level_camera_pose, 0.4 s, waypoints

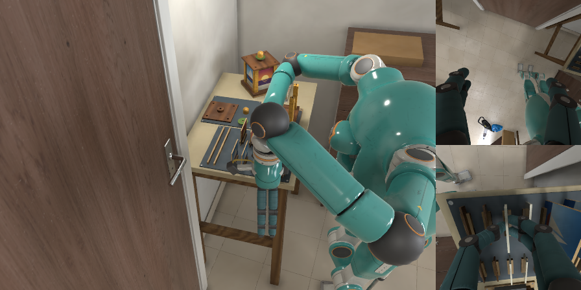R 117 1073 1107, -7 100 2, -95 -7 30, 0, tips 0 -11 145, 12 5 146, -12 6 146. L 70 694 582, 0 100 1, 7 -1 100, 126, tips 0 75 145, 12 -74 147, -12 -74 147. Base. Camera 1111, -4 66 75, 100 5 0
R529768527493600502405493530000t500500500i500500500m500500500 L517674396500600501507499600126t500500500i500500500m500500500 B500500500

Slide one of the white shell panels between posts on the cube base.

R541740553494600505405493530000t500510495i500490496m500490496 L518673395
